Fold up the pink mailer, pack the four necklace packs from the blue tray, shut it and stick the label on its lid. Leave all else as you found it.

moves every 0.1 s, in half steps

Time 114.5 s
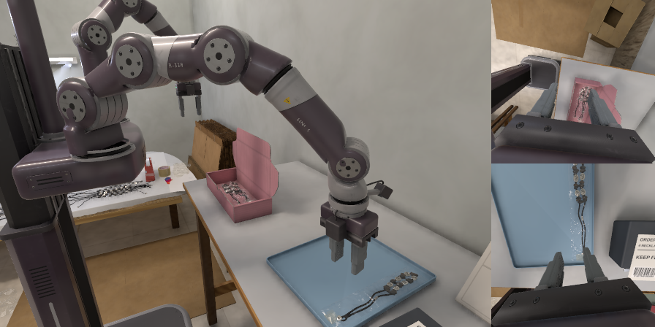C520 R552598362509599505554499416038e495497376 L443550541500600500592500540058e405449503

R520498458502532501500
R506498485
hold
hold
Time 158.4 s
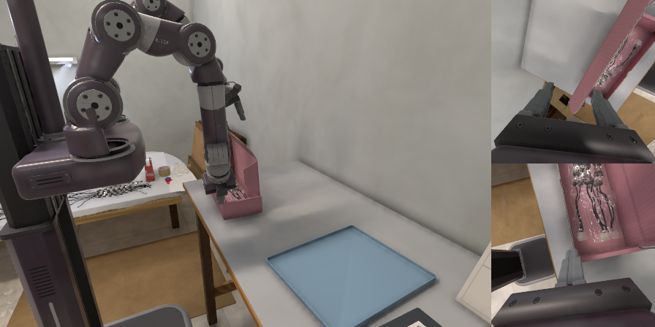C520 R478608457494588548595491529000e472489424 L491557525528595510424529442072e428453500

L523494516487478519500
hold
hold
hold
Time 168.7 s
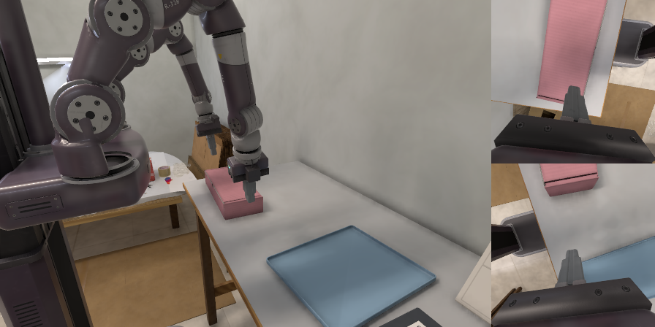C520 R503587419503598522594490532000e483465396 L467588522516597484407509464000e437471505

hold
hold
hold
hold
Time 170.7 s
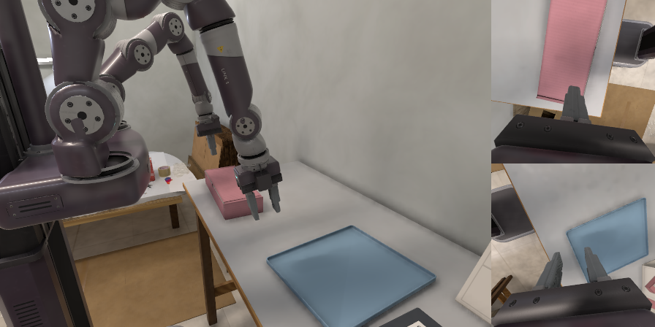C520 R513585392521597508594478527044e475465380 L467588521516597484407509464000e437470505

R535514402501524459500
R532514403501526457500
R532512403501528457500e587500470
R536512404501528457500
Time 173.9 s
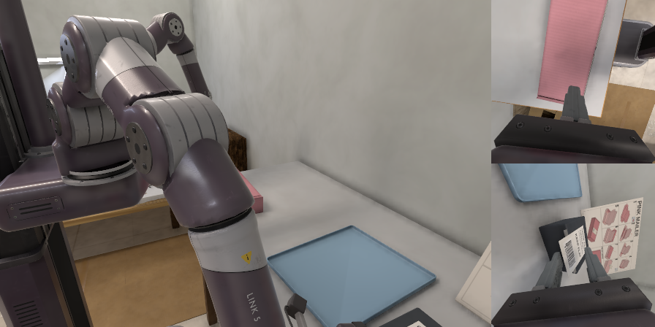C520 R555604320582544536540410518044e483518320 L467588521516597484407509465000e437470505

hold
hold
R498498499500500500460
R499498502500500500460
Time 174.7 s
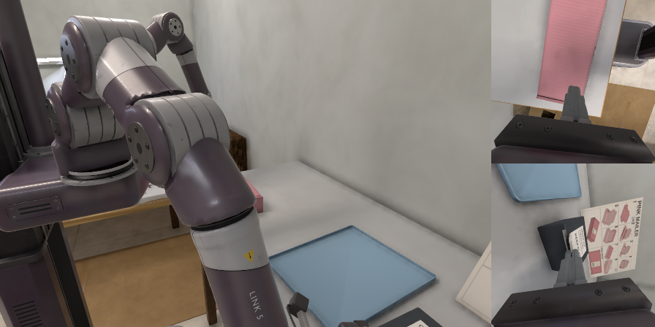C520 R556604319582544536540410517000e484518321 L467588521516597484407509464000e437470505

hold
hold
R496474499496500507500
R494448498494500515500
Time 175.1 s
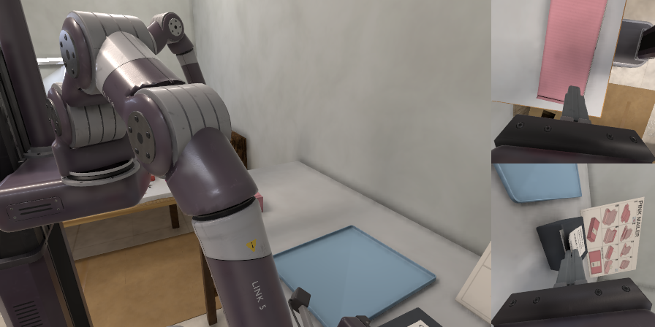C520 R556601319581547535543412519000e484515321 L467588521516597484407509464000e437470505

R487424494491500518500
R481414495491500518500
R473410491493500519500
R469410485494500515500
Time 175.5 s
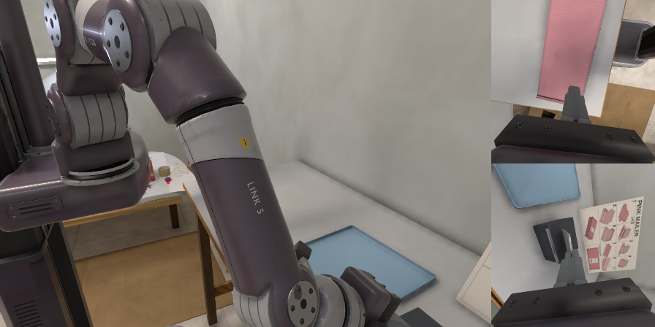C520 R551583318574559532555420524000e482494324 L467587521516597484407509464000e437470505

R458414480497498510500
R452424479499498504500
R466454487
R486480496
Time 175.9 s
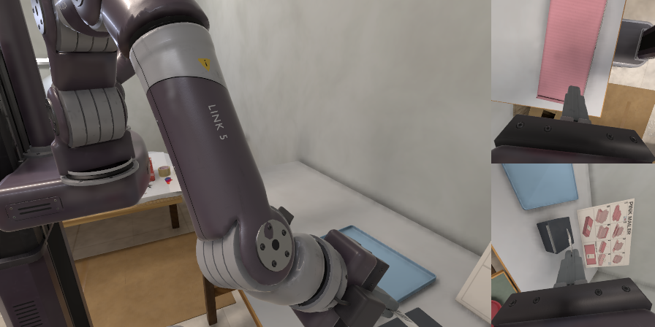C520 R544571314572562531557421525000e474480325 L467587521516597484407509464000e437470505

hold
R500498500
B500501500
B500507499
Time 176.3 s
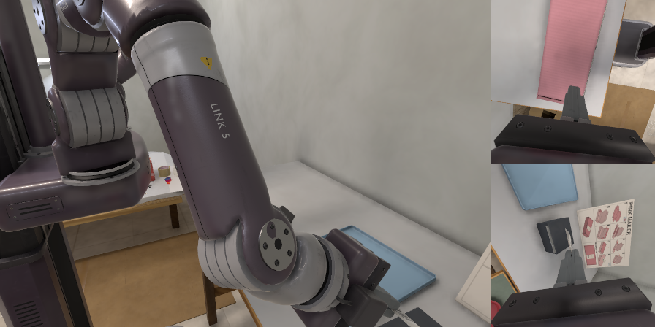C520 R544571315572562531557421525000e474480325 L467587521516597484407509465000e437470505

B499518497
B497531494
B496543492
B496553491
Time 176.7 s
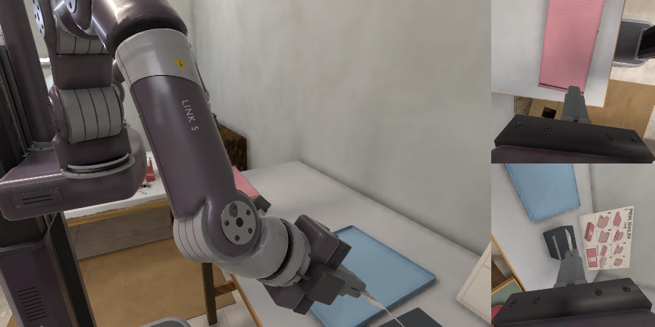C520 R535571325573562530557421524000e467479335 L462587533515597484406509466000e433471516

B496560490
B496563489
B496564488
B496562489
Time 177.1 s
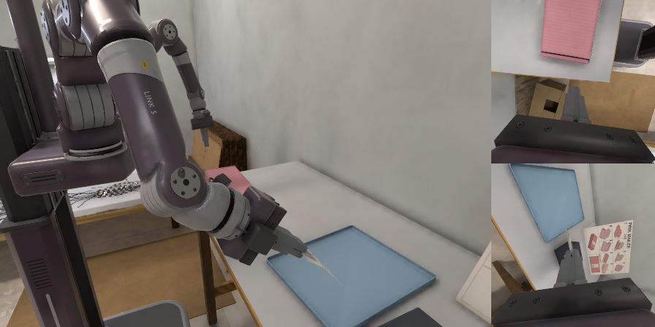C520 R520571345574562528558421522000e453480356 L454588555515597483405509469000e424470538

B496557490
B497549492
B497539493
B498529494
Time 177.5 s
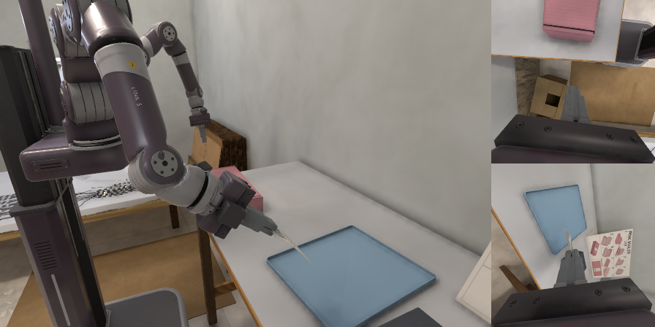C520 R512572357574562526559422520000e442480374 L451587569514598483404509472000e418470556

B499517497
hold
hold
hold
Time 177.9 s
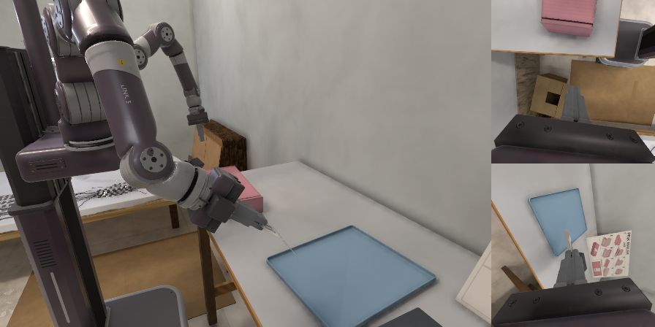C520 R508570361574562526558421520000e439477380 L447587573515597483405509472000e416472562

hold
hold
hold
hold
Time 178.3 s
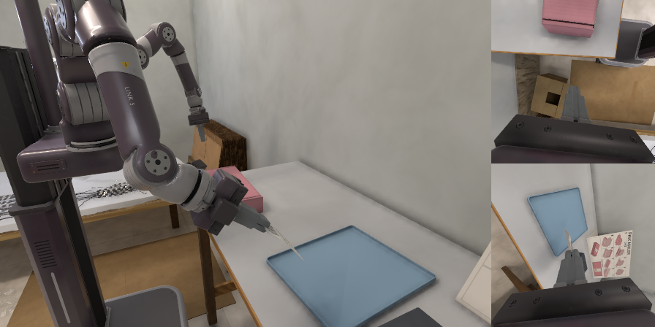C520 R509571361574562526558421520000e439477380 L448587572515597483404509472000e416472562

hold
hold
R494502513 L499502496
R485506556 L506502471500498500500
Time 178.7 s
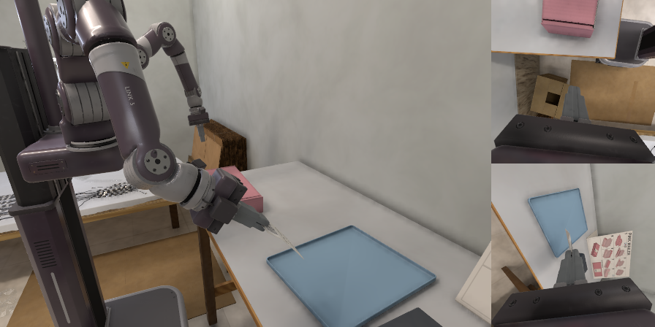C520 R508571363574562526558421520000e439477380 L448587571515597483405509472000e416472562

R476508605 L517504445500494500500
R473510631 L521504431500494500500
R472510635 L521504429500494500500
R472512633 L522504427501494498500
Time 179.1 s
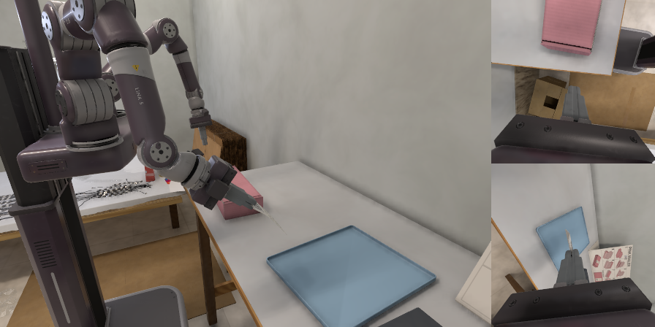C520 R503574389574562525558421520000e438473393 L453587557515598484406509467000e421470554

R472512633e506508553 L520504433501494498500
R471512637e502510561 L511502458500496500500e517488451
R473510638 Le515488469
R473508638e519508559 L498502501
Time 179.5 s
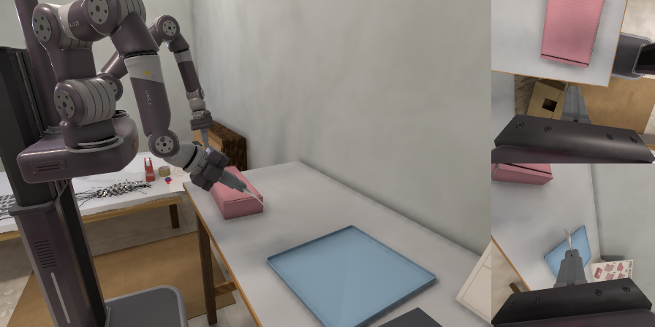C520 R498576417574562525558421520000e437473409 L456587549515598485407509465000e424468548

R473512640e535508563
R473514638500498500500e530512572
R473514638e515514583
R473512638e502518585
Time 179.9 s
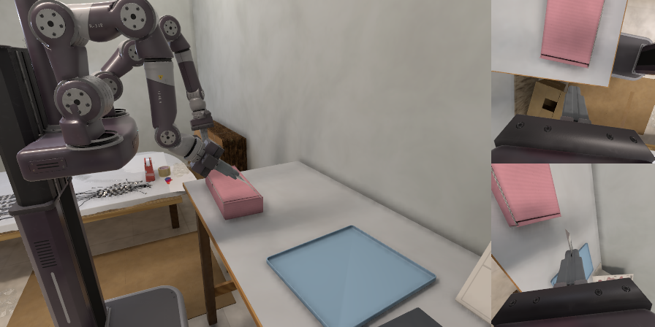C520 R492579444574562525559422521000e439474429 L456588549515598485407509465000e425468548

R473510638
R473512640
R473512638
R474512636
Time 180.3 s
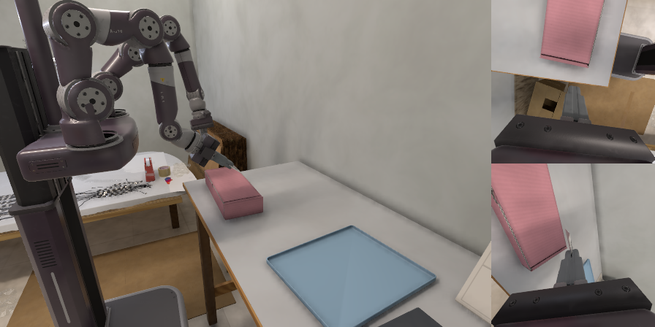C520 R487581472574562525559422520000e434477451 L456587549516598485407510465000e424468548

R474512636501498498500
R473514638
R476512628
R483508585
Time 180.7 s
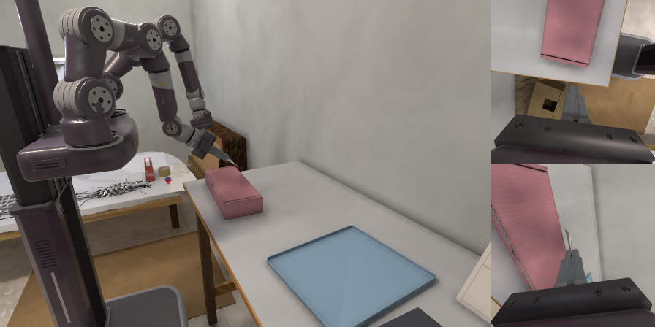C520 R482584499575561526558421521000e427483468 L456588549516598485407510465000e424468548

R495502536
hold
R499500504
hold
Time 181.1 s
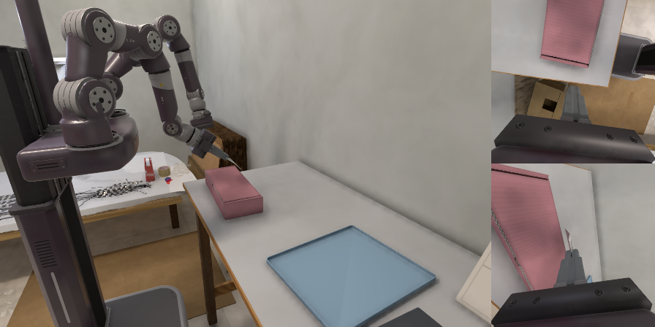C520 R482584500574561526558421521000e427483470 L456587549516598485407510465000e424468548

R498500506500500500500
L497506503
L497508505
L497508505
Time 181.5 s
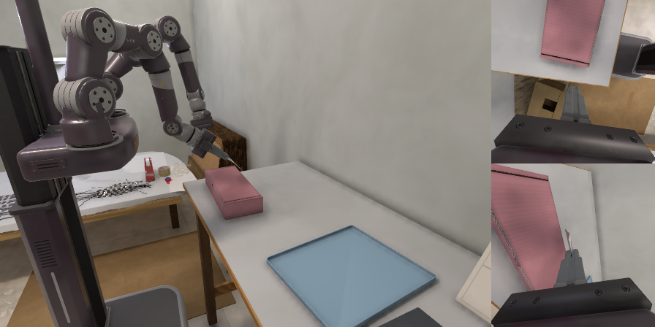C520 R482584500574562526558421521000e427483470 L456588549516598485407510465000e425468548

hold
hold
hold
R498522499 L539516471492500498500
R499542498 L581530439485500494500
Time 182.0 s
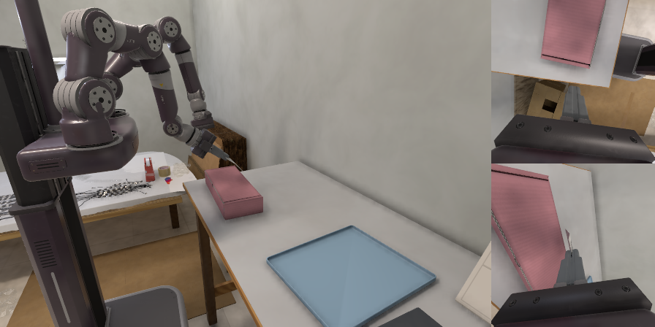C520 R482585500574562526558421521000e427485470 L459589547516597483407509465000e427470548

R501548498 L601536424481500493500
R498540499 L602534422481500493500
R488534499501502498500 L590530421483500493500
R478534496 L576528417487500494500
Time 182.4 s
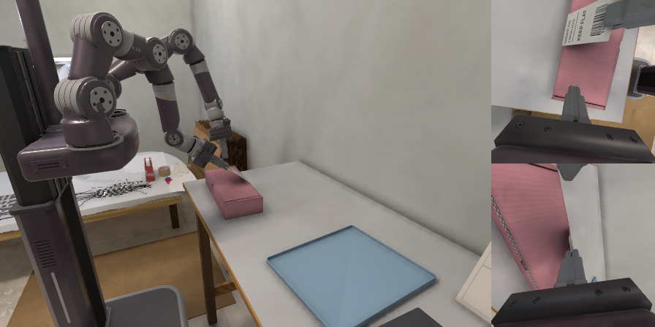C520 R481594499575561526558421520000e428493473 L480596531519594471407508464000e439481540

R476534496501500496500 L557526412491500495500
R476536496 L542524406
R478536496501500496500 L532524405
R480534497501500496500 L528524410
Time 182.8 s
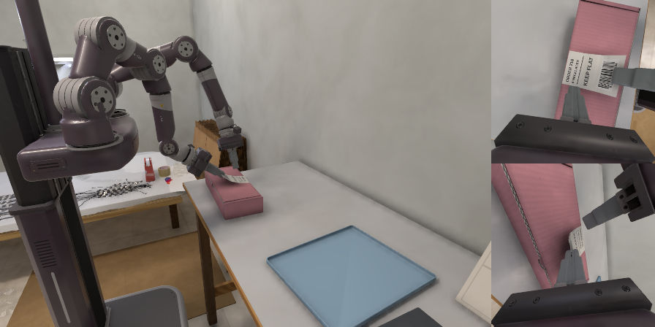C520 R477602498576560526556420519000e426500476 L490602511520592468407508464000e445488528

R488522499 L516524440
L507526475501500498500
L501528490
L500524494
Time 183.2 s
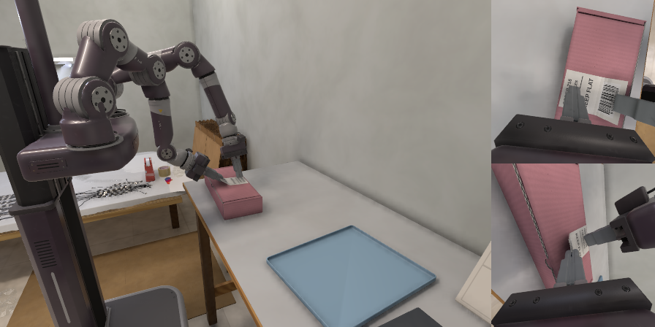C520 R475604497577559526556419519000e425503476 L493607503521593468407508464000e448493521

R498502501 L495516495
hold
L496510499
hold
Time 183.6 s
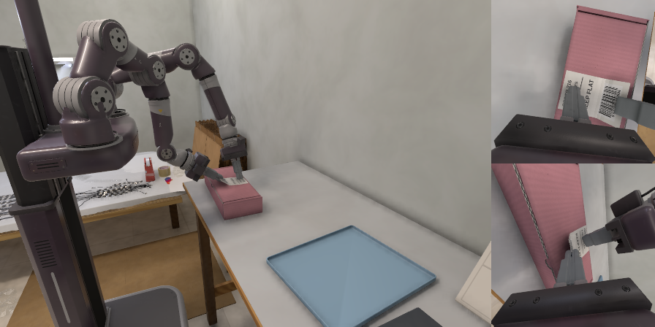C520 R475604497577559526556419519000e425503476 L493608502521593468407509464000e448494521

R497502503500498500514
R497500503
hold
R499498504
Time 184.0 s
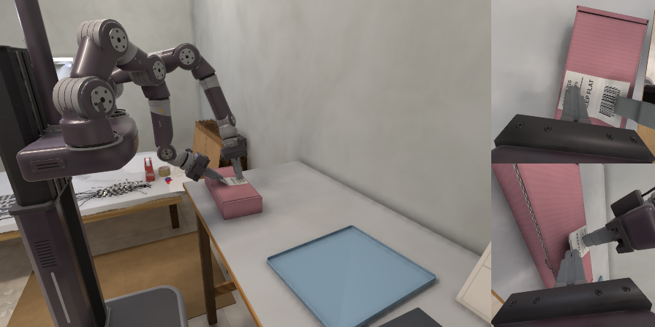C520 R475604497576559526556419519000e425503476 L493608502521593468407508464000e448494521

R495496503
R484496498497500505500
R471496494494500513500
R469496494494500515500
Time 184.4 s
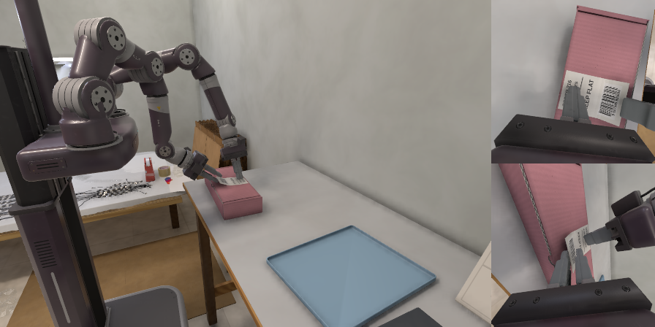C520 R472603496574563525559422521014e424500476 L493608502521592468407508464000e448494521

R471496492494500515540
R476480487492500521540
R487462480492500523540 L496506499
R508462448494500515540 L492492498
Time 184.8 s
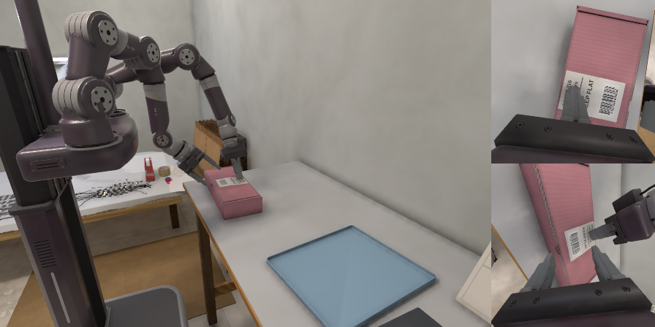C520 R468599493564574522569432525083e424489472 L493608502521592468407508464000e448494521

R525470414498500508500 L485478494
R532474397 L460478485
R530474394 L437490481
R530474394498502499500 L447510488
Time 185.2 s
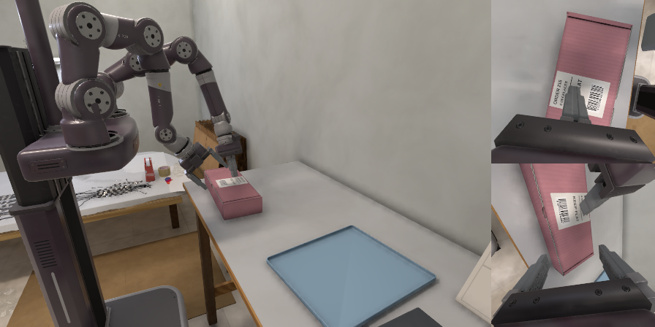C520 R474593472561576522572435525094e431480457 L487604499521592468407509464000e446488519

R532476397 L476524498
R534478397 L493528502
R532478405500500500500e547476395 L495522503e506512479
R519486439
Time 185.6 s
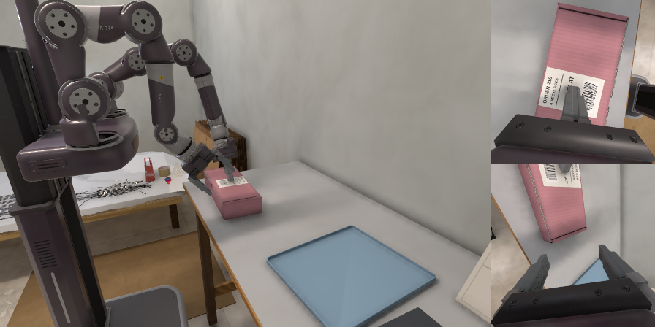C520 R481587450560577522572436526094e439474438 L485608499521592468407509464000e446490519

R504496478 L494506500
R499500502498502499500 L492492500
L482478497
L459478489
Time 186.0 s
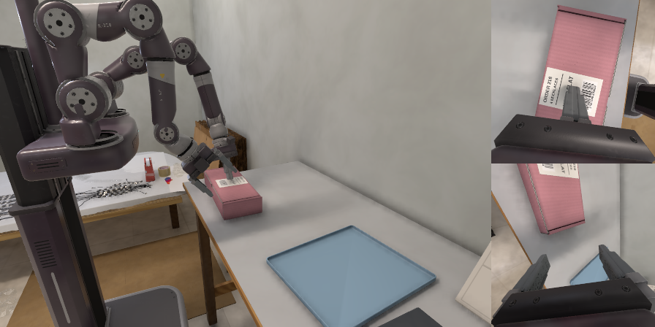C520 R482587446560577522572436525094e440473436 L483605499521592468407508464000e445488519

L439490480
L452510485
L478526496
L493528502
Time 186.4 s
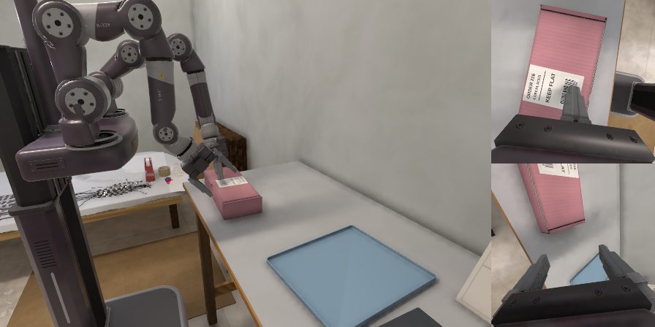C520 R482586446561577522572436525094e440473436 L475606496521592468407509464000e443487517

L497520503
L498510501
L496508501
hold
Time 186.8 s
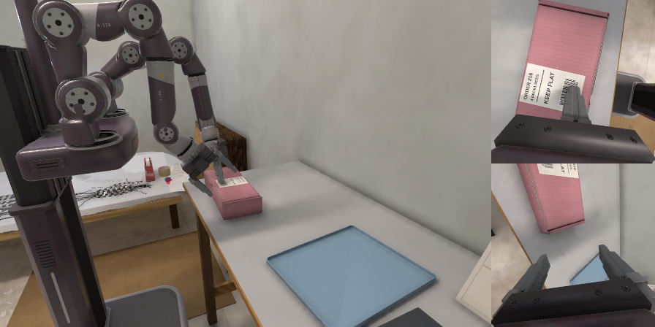C520 R482586446561577522572436525094e440473436 L475608496521592468407509464000e444489517

hold
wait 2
R496502507
R495504509
hold
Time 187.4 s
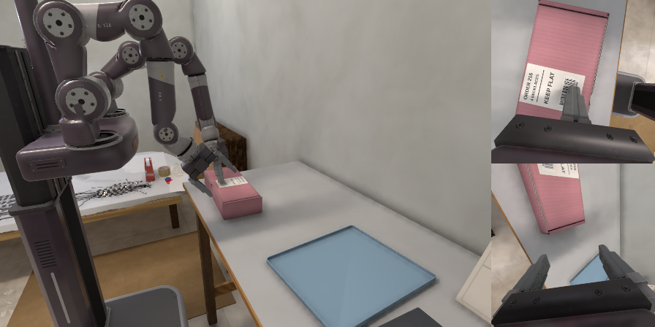C520 R482587447561577522572436525094e440474436 L475608496521592468407509464000e444489517

hold
hold
L495480505
L491456516500500500540
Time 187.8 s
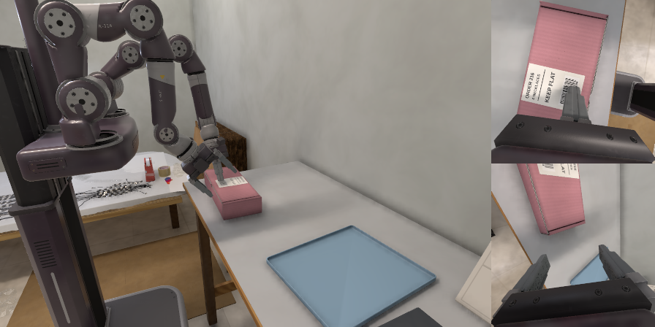C520 R482587447560577522572436525094e440474436 L475605496521592468407508464000e443487517

L479450556504500501540
L461462599508500502540
L451470621512500503540
L450472625513500506540
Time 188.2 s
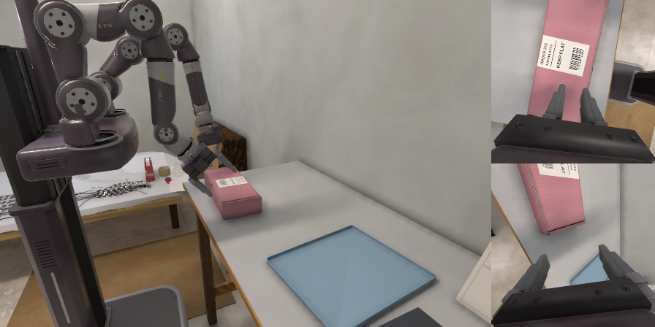C520 R482587447561577522572436525094e440474436 L468596517520594474407509464040e437477529

L453472622513500506540
L453472622513500506540
L453472622513500506525
L455476614511500505500
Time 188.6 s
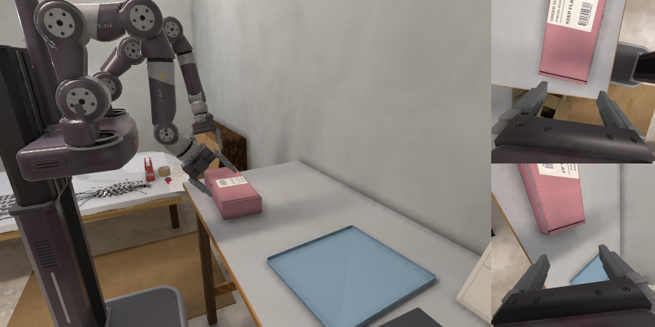C520 R482587447560577522572436525094e440474436 L458589542517597482407510465094e428470543

L469486577508500502500
L486498529
hold
hold
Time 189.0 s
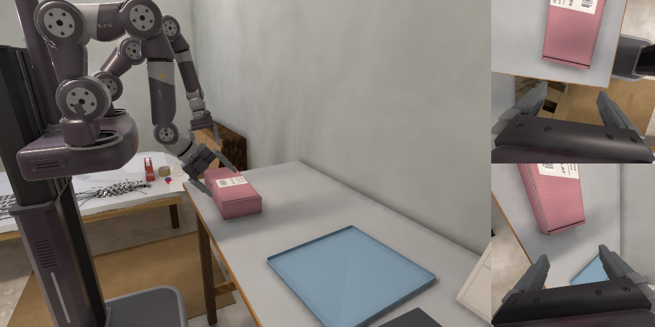C520 R482587447560577522572436525094e440474436 L456587548516597484407510465094e424468548

hold
hold
hold
hold
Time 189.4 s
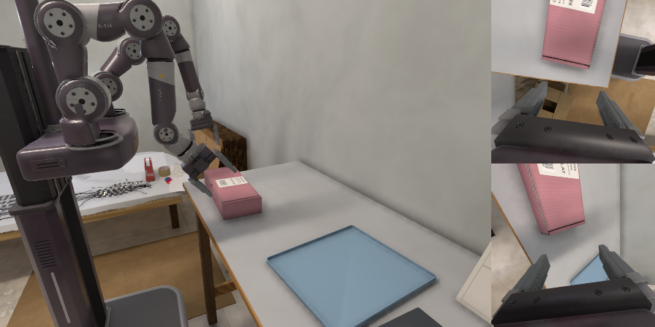C520 R482587447561577522572436525094e440474436 L456588548516597484407510465094e424468548

hold
hold
hold
hold
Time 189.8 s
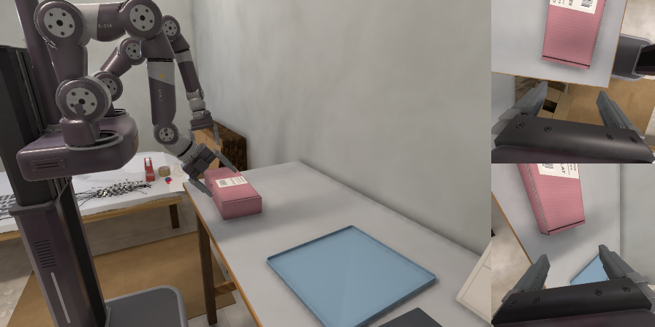C520 R482587447560577522572436525094e440474436 L456588548516597484407510465094e424468548

hold
hold
hold
hold
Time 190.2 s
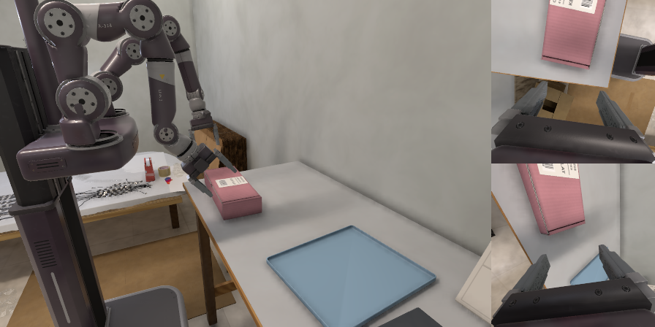C520 R482587447560577522572436525094e440474436 L456588548516597484407510465094e424468548

done
